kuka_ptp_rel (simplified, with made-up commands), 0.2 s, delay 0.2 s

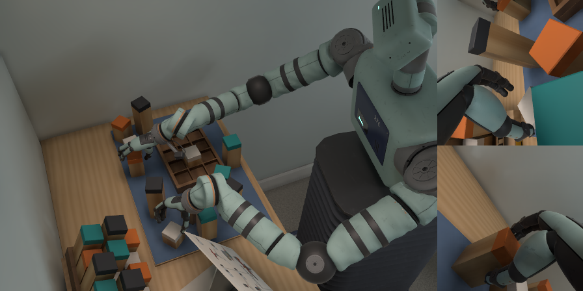R joints 56 25 -28 66 22 -63 48, 726 -202 81, 33 -20 -92, 95 9 31, 61, tips 13 2 105, 18 76 105, 3 76 105. L joints 64 27 -45 79 54 -78 28, 641 61 92, 23 25 -94, -74 67 0, 57, tips 13 -5 104, 18 -75 105, 3 -75 105. Torso joints 213. Base. Camera 641 716 1144, -12 -65 -75, -98 18 1

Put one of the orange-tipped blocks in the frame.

R: GRIP(41.7)
R: SET_thumb({thumb_x 0.0, thumb_y 9.2, thumb_z 0.0})
R: SET_index({index_x 0.0, index_y -10.2, index_z 0.0})
R: SET_middle({middle_x 0.0, middle_y -9.3, middle_z 0.0})
L: GRIP(57.3)
